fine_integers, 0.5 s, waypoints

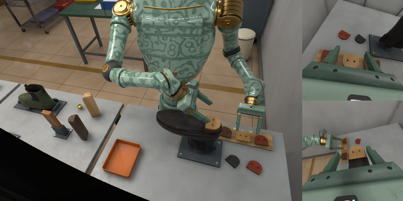R 443 191 297, 5 79 -61, 100 -6 1, 80. L 355 391 83, 83 -7 -55, -9 -100 -1, 75. Base. Camera 930 153 887, -63 -24 -74, -24 97 -11
44337,19129,29691,-17240,-16383,-8666,8041,35494,39135,8323,27296,-1324,14707,7541,0,0,0

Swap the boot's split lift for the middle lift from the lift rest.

44469,20518,28867,-17261,-16357,-8702,8041,34043,38447,6330,27338,-1205,14724,7841,0,7,2
